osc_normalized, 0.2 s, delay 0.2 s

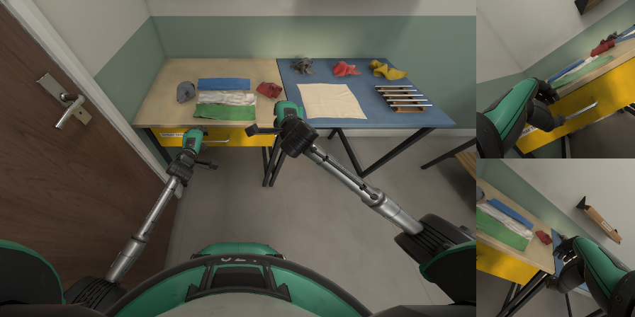R 529 -132 914, 46 -4 -89, 88 -11 46, 50, tips 15 14 124, 22 80 125, 4 80 126, -12 80 122, -28 82 109. L 562 140 783, 61 -13 -78, -78 0 -62, 33, tips 15 -23 125, 21 -71 126, 4 -71 126, -13 -72 122, -27 -73 110. Base. Head 0 50. Camera 123 0 1298, 55 0 -83, 0 -100 0

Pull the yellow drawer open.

[0.029, -0.053, 0.010, 0.007, 0.022, -0.031, -0.29, 0.000, 0.000, 0.000, 0.000, 0.000, 0.000, 0.000, 0.000, 0.000, 0.000, 0.000, 0.000, 0.000, 0.000, 0.000, 0.050, -0.043, -0.072, -0.017, -0.011, -0.017, 0.28, 0.000, 0.000, 0.000, 0.000, 0.000, 0.000, 0.000, 0.000, 0.000, 0.000, 0.000, 0.000, 0.000, 0.000, 0.000, 0.000, 0.000, 0.000, 0.000, 0.000]
